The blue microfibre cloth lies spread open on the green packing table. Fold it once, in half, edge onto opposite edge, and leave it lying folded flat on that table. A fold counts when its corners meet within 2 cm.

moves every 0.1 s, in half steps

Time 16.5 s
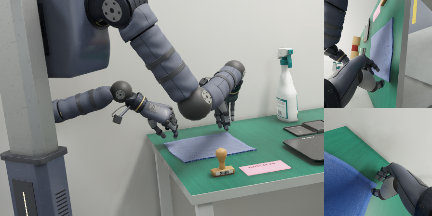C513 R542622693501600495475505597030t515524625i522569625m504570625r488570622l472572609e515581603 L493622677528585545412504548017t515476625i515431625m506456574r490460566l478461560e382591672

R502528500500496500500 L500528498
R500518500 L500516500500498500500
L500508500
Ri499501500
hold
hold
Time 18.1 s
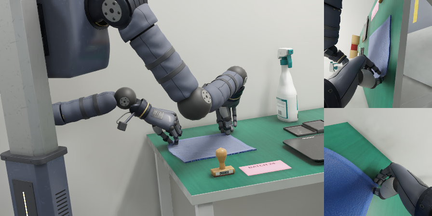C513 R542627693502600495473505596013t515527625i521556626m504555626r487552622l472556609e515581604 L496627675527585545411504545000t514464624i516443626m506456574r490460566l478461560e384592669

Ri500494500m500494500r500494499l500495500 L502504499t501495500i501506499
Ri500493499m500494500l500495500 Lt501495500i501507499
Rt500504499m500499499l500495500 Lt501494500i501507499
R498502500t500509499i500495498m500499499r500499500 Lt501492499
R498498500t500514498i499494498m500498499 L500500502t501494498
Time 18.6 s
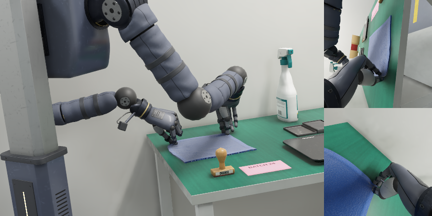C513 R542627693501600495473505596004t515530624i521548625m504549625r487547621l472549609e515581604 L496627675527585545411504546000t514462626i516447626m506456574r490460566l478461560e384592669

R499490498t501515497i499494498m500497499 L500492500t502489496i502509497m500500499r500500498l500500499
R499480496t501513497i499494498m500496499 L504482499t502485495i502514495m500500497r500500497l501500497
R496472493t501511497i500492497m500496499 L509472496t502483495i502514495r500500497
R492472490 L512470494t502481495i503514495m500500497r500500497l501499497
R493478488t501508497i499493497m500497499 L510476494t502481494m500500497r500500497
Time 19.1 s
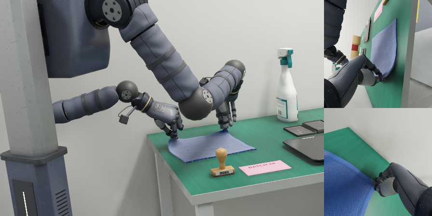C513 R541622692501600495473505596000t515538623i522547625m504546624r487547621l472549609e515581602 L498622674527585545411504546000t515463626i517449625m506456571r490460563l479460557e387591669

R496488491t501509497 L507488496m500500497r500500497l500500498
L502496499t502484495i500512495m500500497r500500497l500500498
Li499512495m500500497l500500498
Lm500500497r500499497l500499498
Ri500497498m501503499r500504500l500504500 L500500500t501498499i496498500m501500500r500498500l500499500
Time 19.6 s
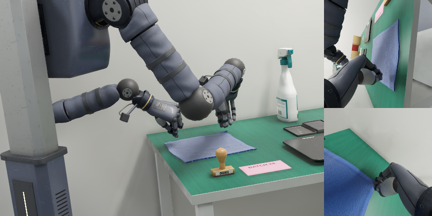C513 R541620691501600495473505596000t515539623i521547625m504545624r487547621l472549609e515580601 L499620674527585545411504546000t513459625i519451625m506456566r490459558l479459553e388591669

Rt501503499i500500499m501504500 Lm500500504r500499503l500501503
Rt501501500i500501500 Lm500500506r500500505l501501505
Ri500499500 Lm500500505r500501505
Lt502496499i500498501m500500504r500501504l500500503
hold
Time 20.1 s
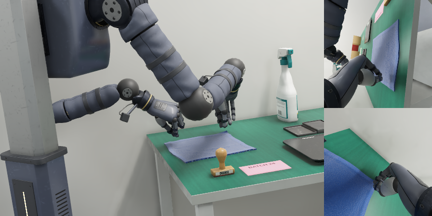C513 R541620691501600495473505596000t515539623i521550625m504549624r487551621l472553609e515580601 L499620674527585545411504546000t513461625i517450625m507456573r490460565l479460558e388591669

hold
Lt502494498i500503499
Lt501493498m500500499r500500499l500500499
Lm500500498r500499498
Lt501495498i500502499
Lt502495499
Lt502497499i500499500m500500501r500500501
Lt502497499l501500501
Li500497501m500500502r500501502
Lt501497499
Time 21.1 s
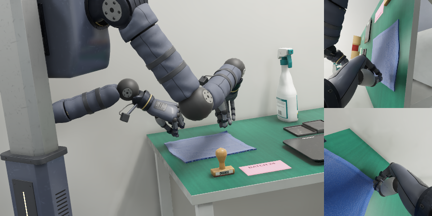C513 R541620691501600495473505596000t515539623i521550625m504549624r487551621l472553609e515580601 L499620674527585545411504546000t513461625i517449625m506456573r491460565l479460559e388591669

Lt501496499i500499500
Lt502493498i501504499m500500499r499500499l500500499
Rt500501500m500501501r500501500 Li501503499m500500498
R500500502t500497500i500504500m499506501r500506501l500505500 L498500501t501500499i499496500m500500499
R501500504t500490501i500513501m500511500r500511500l500512500 L495500503t501511500i498485502m500500501r500500501l500500501
R502502509t500487501i500516501m500514500r500514500l500515500 L490500506t501517500i498480501m500500502
R502506509t500489501i500514500m500511500r500509499l500510500 L488502507i498480501
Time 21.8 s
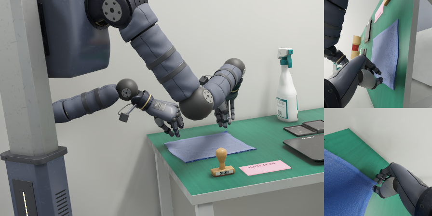C513 R541620692501600495473505596015t515530624i521561626m504559625r487561622l472564609e516580602 L498620674527585545411504546007t514470625i516439628m506456573r490460565l479460559e387591669

R500512508i500509499m500510500r500509500l501508500 L486508509t500507500i498487499l500501501
R500516508 L483514510i499496499
R503520507i500502500m500504501 L486518509
R501522504 L490522506
R500518502 L495524505
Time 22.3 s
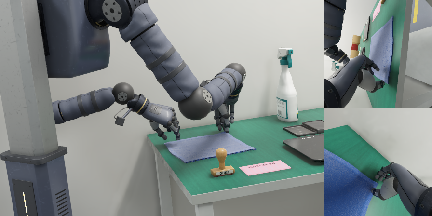C513 R542625693501600495473505596030t515524625i521569625m504570625r487570621l473572609e515581604 L495624677527585545411504546019t514477625i515429626m506456574r490460566l478461560e383592671

R500514500 L498518501
R500510500 L498512500500498498500
R500508500 L500508500
L500504500t501499500i500501500
Li500501499
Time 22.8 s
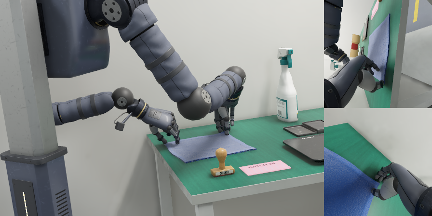C513 R541627694501600495473505596031t515524625i521569625m504570626r487570621l473572609e515581604 L494627677527585546411504545018t514476624i515429626m506456574r490460566l478461560e382592670

Lt502499500i500502499
Rt500501499 Li500502499
Rt500507499i500496500m500495499r500495500l500495500 Lt502494500i500505500
Rt500506500m500495500 L502502499
R500504500i500495500m500495500r500495500l500495500 L505504497t501494500i500505500
Rt500504500i500495500m500495500r500495500l500495500 L507504497t501494500i500506500
Rt500506500i500495500m500495500r500495500l500495500 L507502497t502494500
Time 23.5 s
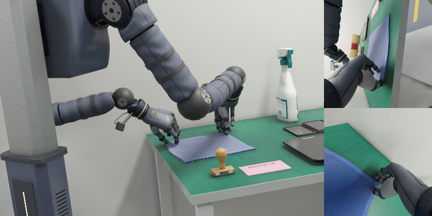C513 R541627694501600495473505596021t515527625i521564625m504563625r487564622l473565609e515581604 L495627677527585546411504545011t513472625i515436626m507456574r490460566l478461560e382592670

Ri500495500m500495500r500495500l500494500 L507502497t502493500i501506500
R500504500t500505499i500495500m500495500r500495500l500494500 L507504497t502493500i501506500
Rt500502499i500495500m500495500r500495500l500494500 L507504497t502493500i501506500
Ri500494500m500495500r500495500l500494500 L507504497t502492499i501507500
Ri500494500m500495500r500495500l500494500 L505504497t502492499i501507499
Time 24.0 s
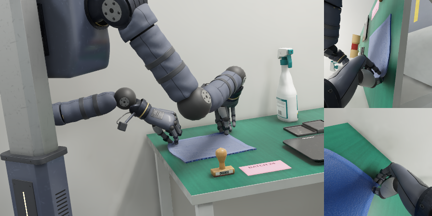C513 R541627694502600495473505596013t515528625i521557626m504556625r487556622l472557610e515581604 L496627676527585546411504545001t514465625i516443626m506456574r490460566l478461560e384592669

Ri500494500m500495500r500495500l500494500 L505504497t501492499i501507498
Ri500494499m500494500r500495500l500495500 Lt501492499i501507498
Ri500494499m500494500r500495500 Lt501497499
Rt500508499i499496499m500499499r500496500 Lt502493498i501504499
Rt501513497i499495498m500499498 Lt502488496i502509497m500500498r500500499l501499498
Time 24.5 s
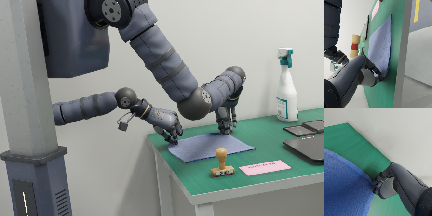C513 R541627694502600495473505596005t515528625i521548625m504548626r487548622l472549610e515581604 L497627675527585546411504545000t514463625i516447626m506456574r490460566l478461560e384592669

Rt501517496i499494498m500498498 Lt502484495i502513495m500500497r500500497
Lt502483495m500500497l501500497
Lm500500497r500500497l501500497
Lm500500497r500500497
R500502500t501513496i499493497 L500502500m500500497r500500497l500500498
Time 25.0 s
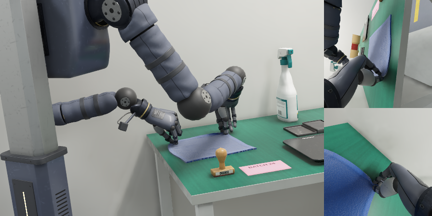C513 R541627694502600495473505596000t515533624i521549625m504547624r487547622l472549610e515581604 L497627675527585546411504545000t514462625i516446626m507456569r490460562l479461556e384592669

R500500500 L502500500m500500497r500500497l500500498
R500498500 L502498499m500500497l500500498
R499494498 L504496499m500500497r500499497l500499498
R497490495 L505492497m500500497l500499498
R497488493 L507488497
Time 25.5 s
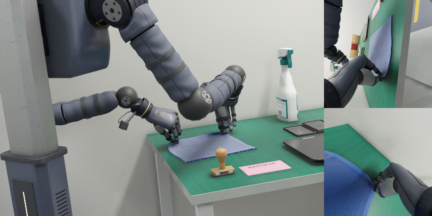C513 R541626693501600495473505596000t515534624i521549625m504548624r487547622l472549610e515581603 L497626675527585546411504545000t514461625i516446626m507456565r490460557l478460552e385592669

R496484493 L507482497m500499498r500499499l500499499
R496482493 L507480496l500499499
R496482493 L507482496r500498499
R497482493 L505482497
R499488498 L502488499
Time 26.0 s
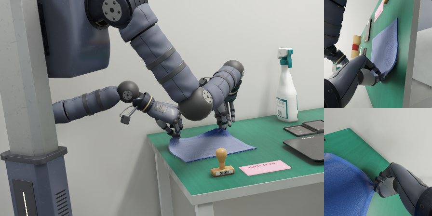C513 R540622691501600495473505596000t515534624i521549625m504548624r487547622l472549610e515581601 L499622674527585546411504545000t514461625i516446626m507455563r490458556l478459551e388591669

R498496500
hold
L500500500
hold
R501494496 L500496498500502500500
R502488492502498500500 L501490494500504498500
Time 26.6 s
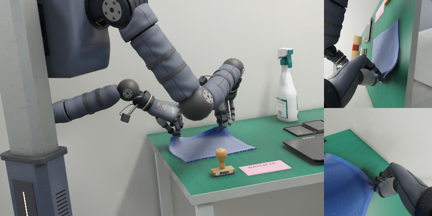C513 R540620691501600495473505596000t515534624i521549625m504548624r487547622l472549610e515580600 L500621674527585545411504545000t514461625i516446626m507455563r490458556l478459551e388591669

R506484483504500501500 L503484486501508496500
R508480473506500501500 L505478479501510494500
R511476462508500502500 L508476467501512494500
R515476452508500502500 L510476457500516492500
R517482446507500504500 L511478451500518490500
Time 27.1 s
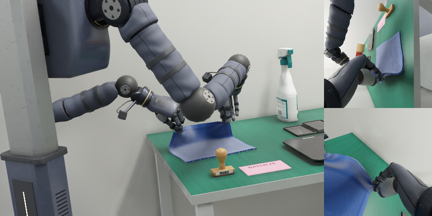C513 R543614681500600502472498596000t515534624i521549625m504548625r487547622l472549610e516579591 L502614665538582542418510556000t514461625i516446626m507455563r490458556l478459551e388591670

R518486442509500504500e490494448 L512484449500518490500
R518490439510500502500e484496447 L513492445500520490500
R519496437510500502500 L513498445502520490500
R519504437509500504500 L515504446502518490500
R518510439509500504500 L515510446500518490500
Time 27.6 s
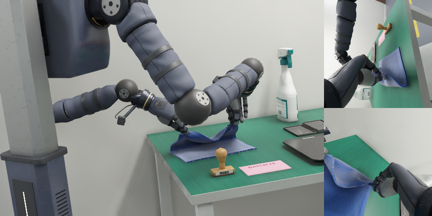C513 R548613664497599512473488595000t515535624i521550625m504548625r487547622l472549610e512577576 L507613650553577535430516570000t514461625i516445626m507455563r490458556l478459551e390591670

R518516442510500502500 L512516449500520490500
R517520446508500502500 L511520453500518490500
R513522454507500504500 L509524461500516490500
R512524460507500504500 L508526465500514492500
R510526467506500501500 L508526473499512494500i503515495
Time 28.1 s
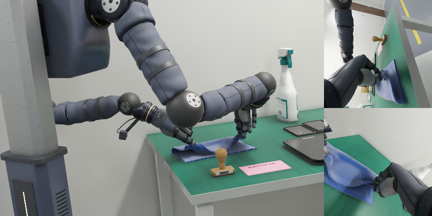C513 R552619651494598520473479594000t515535624i521550625m504548625r487547622l472549610e507576568 L510619638564572527444520580000t514460625i516445626m507455563r490458556l478459551e392590672

R508524473504500501500 L507524479499512494500
R507522479504500501500 L502520484501510494500
R507518487 L497518487501508496500
R506512491502500500500 L494514490499506498500i501516494
R505508495 L493508494
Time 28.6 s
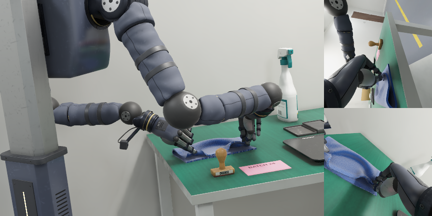C513 R554623647493597523473476593000t515535624i521550625m504548625r487547622l472549610e505577567 L510624634569569522451523584000t514460625i516445626m507455563r490458556l478459551e394590675

R504506499t501511497 L495504495500502500500t502485495
L499502498
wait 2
Lr499499500
Rt500505498i500499499m500504500r499506501l499506501 Lt502493497i502508497m500500502r499500501l500500501
Rt500490500i501518502m500518502r499517502l497520502 Lt502511500i500490500m500501506r500501504l500500503
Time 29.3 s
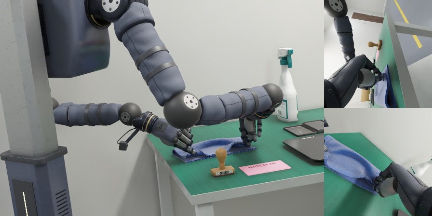C513 R555624647493597523473476593000t515535624i521551626m504548625r487548622l472550610e505577567 L510624633569569521451522584000t514460625i516445626m507455563r490457556l478458551e393590675

Rt500478501i500528501m500528502r497535502l500532500 Lt501526500i499476500m500503507r500502508l500501505
Rt500476501m500528501r501529499l501526499 Lt501528500i499476500m500501508r500502507l501502506
Ri499515498m500517499 Li499481499
Ri500508499m500509499l502507498 Lm500499504r500500502l501501503
Ri500505499 Lr500500502
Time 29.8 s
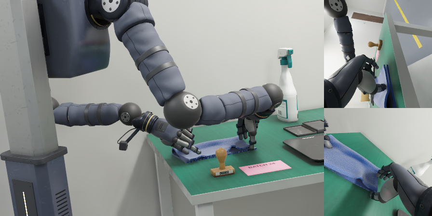C513 R555624647493597523473476593055t515511625i521580626m504582626r487583622l472583610e505577567 L510624633569569521451522584036t515488625i515418626m507457573r490460565l479461558e393590675

Li500499500
Rl500501500
hold
R500496498 L500496498
R501492494 L501492494t500501500
R502486492 L502482492500498498500
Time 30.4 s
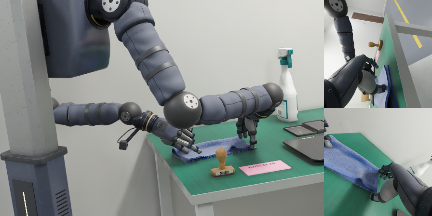C513 R555623646493597523473476593058t515510625i521583625m504583626r487583622l472586609e505576567 L510624633569569521451522584038t515489625i515417626m507457574r490460566l479461559e394590675

R502482490 L500472492500496498500
R503474486 L498464500498492500500
R504468484 L495458511498488500500t500499500
R504460484 L488456526499482498500
R505454481 L482458541497478497500
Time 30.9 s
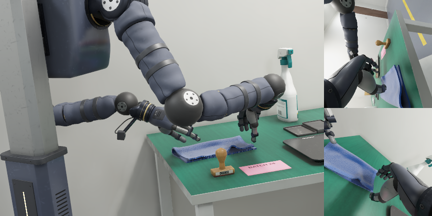C513 R556615643494597523473476593058t515510625i521583625m504583626r487583622l472586609e506574563 L509614635567569527443524579038t515489625i515417626m507457574r490460566l479461559e389591668

R506450475 L478462552497476497500
R508448473 L473468562497474497500
R509452471 L473476563497476497500
R509456469 L475482562499478498500e463500473
R506468475 L482488549499482498500e473500473
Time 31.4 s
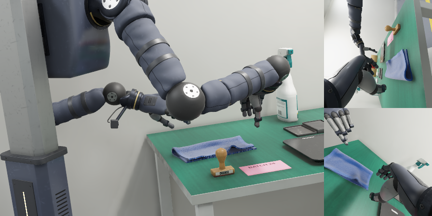C513 R558602635494597523473476593058t515510625i521583625m504583626r487583622l472586609e508569557 L502605652562568539428528563037t515489625i515417626m507457574r490460566l479461559e379592661

R504478482 L488492532500486498500e483500484
R502490490 L494496517e492500492
L497500505500498500500
hold
hold
hold
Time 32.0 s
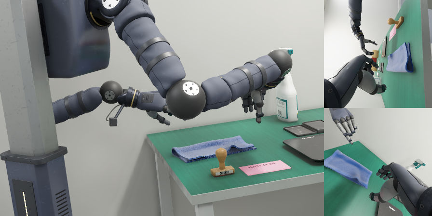C513 R559599632493597523473476593058t515510625i521583625m504583626r487583622l472586609e508568556 L500604657560568543424529559037t515489625i515417626m507457574r490460566l479461559e376592659

hold
hold
hold
hold
R500498500
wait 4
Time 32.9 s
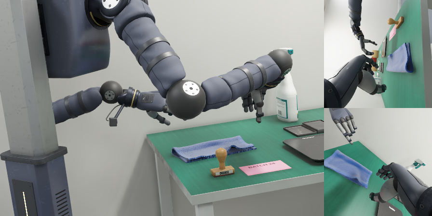C513 R559599632493597523473476593058t515510625i521583625m504583626r487583622l472586609e508568556 L500604656560568543424529559037t515489625i515417626m507457574r490460566l479461559e376592659

hold
hold
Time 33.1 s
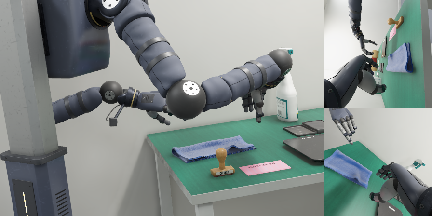C513 R559599632493597523473476593058t515510625i521583625m504583626r487583622l472586609e508568556 L500604656560568543424529559037t515489625i515417626m507457574r490460566l479461559e376592659

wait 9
R500500500
done
